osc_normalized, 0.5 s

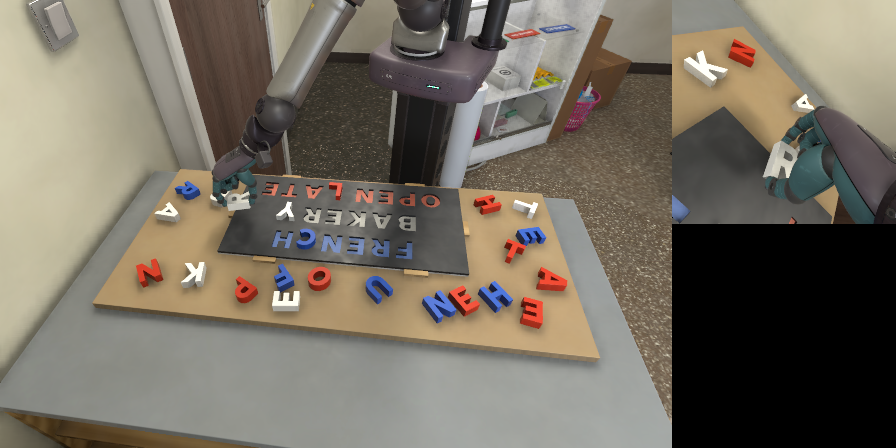R 599 -198 78, 0 -1 -100, 60 -80 1, 30, tips 15 15 124, 15 75 126, 6 45 63, -10 43 56, -22 42 51. Base. Camera 1062 348 682, -60 -36 -71, -50 86 -2

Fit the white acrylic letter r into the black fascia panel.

[-0.155, 0.273, -0.004, 0.006, 0.001, 0.544, 0.70, 0.000, 0.000, 0.000, 0.000, 0.000, 0.000, 0.000, 0.000, 0.000, 0.000, 0.000, 0.000, 0.000, 0.000, 0.000, 0.000, 0.000, 0.000]
